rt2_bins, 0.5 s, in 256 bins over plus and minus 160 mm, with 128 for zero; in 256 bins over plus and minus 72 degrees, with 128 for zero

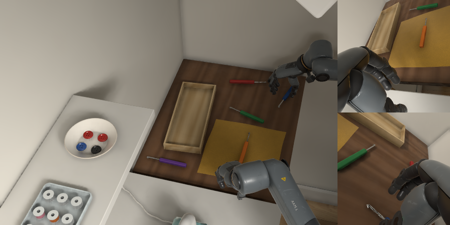R 372 -345 62, -1 0 -100, 99 -16 -1, 44, tips 17 16 124, 26 77 125, 6 77 125, -15 77 121. L 437 147 119, -1 -1 -100, -61 79 0, 34, tips 16 -21 123, 26 -72 124, 6 -72 125, -15 -72 121. Base. Camera 289 951 1275, 27 -65 -71, -95 -31 -8

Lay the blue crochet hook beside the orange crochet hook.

0 119 100 126 127 128 108 138 128 128 128 128 128 128 128 128 128 128 128 128 128 128 128 128 128 128 166 128 128 128 128 128 128 128 128 128 128 128 128 128 128 128
